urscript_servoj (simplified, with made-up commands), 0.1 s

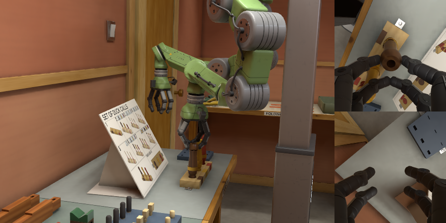R joints 15 -15 75 47 128 137 -37, 490 -306 1019, 0 0 -100, -87 50 0, 46, tips 18 -31 147, 18 31 147, -18 31 146, -18 -31 147. L joints -47 -61 63 101 137 123 39, 232 37 962, 5 -5 -100, 82 57 2, 28, tips 19 23 146, 18 -21 146, -18 -6 141, -18 6 141. Torso joints 842. Base. Camera -178 1417 1301, 34 -93 -15, -94 -35 3
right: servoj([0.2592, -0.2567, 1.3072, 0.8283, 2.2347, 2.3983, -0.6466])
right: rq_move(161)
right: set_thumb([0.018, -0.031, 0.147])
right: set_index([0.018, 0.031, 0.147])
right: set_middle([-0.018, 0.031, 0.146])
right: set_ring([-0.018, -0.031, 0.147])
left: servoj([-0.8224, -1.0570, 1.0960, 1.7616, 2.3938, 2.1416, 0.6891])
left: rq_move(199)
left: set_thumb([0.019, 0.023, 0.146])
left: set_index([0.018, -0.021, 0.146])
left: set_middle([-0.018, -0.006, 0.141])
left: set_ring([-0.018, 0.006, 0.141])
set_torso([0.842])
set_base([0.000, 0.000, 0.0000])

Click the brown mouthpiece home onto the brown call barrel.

right: set_thumb([0.018, -0.032, 0.147])
right: set_index([0.018, 0.032, 0.147])
right: set_middle([-0.018, 0.031, 0.147])
left: servoj([-0.8174, -1.0698, 1.1331, 1.7577, 2.3685, 2.1884, 0.6566])
left: rq_move(224)
set_base([0.000, 0.000, 0.0001])
